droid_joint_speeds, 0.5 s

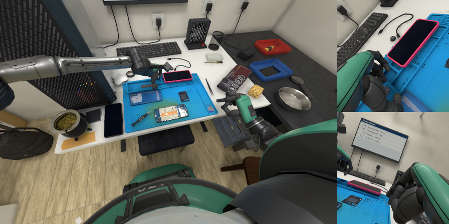R joints -60 35 29 134 -155 -20 -148, 364 -315 102, 75 33 -57, 63 -8 77, 0, tips 21 44 81, 18 47 124, 6 44 74, -10 40 66, -22 39 59. L joints 98 14 -108 81 61 -40 60, 576 -94 45, -4 -13 -99, -89 46 -3, 33, tips 16 -14 109, 15 -80 110, 6 -43 74, -10 -41 65, -21 -39 60. Torso joints 205. Camera 146 -19 476, 49 -16 -86, -25 -97 4

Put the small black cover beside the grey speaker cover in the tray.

[-0.01, 0.01, 0.01, 0.01, 0.02, 0.00, -0.02, 1.00, 0.000, 0.000, 0.000, 0.000, 0.000, 0.000, 0.000, 0.000, 0.000, 0.000, 0.000, 0.000, 0.000, 0.000, 0.000, 0.01, -0.13, -0.01, -0.11, 0.53, 0.20, -0.93, 0.66, 0.000, 0.000, 0.000, 0.000, 0.000, 0.000, 0.000, 0.000, 0.000, 0.000, 0.000, 0.000, 0.000, 0.000, 0.000, -0.002]
